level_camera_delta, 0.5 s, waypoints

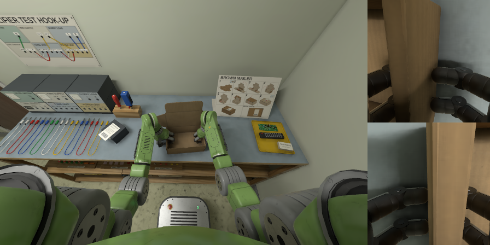R 127 779 405, -3 100 0, -99 -3 -10, 5, tips 19 -6 128, 18 14 128, -18 14 131, -18 -7 126. L -105 755 383, 26 96 3, -96 27 -9, 7, tips 18 10 126, 18 -13 127, -18 -12 127, -18 10 126. Base. Camera 779, 0 81 58, 100 0 0

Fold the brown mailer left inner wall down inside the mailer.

R498502500499499501495t499512491i499485492m499476488r499525471 L496531499499500497493t501497500i500499499m500509496r500493498 B500500500
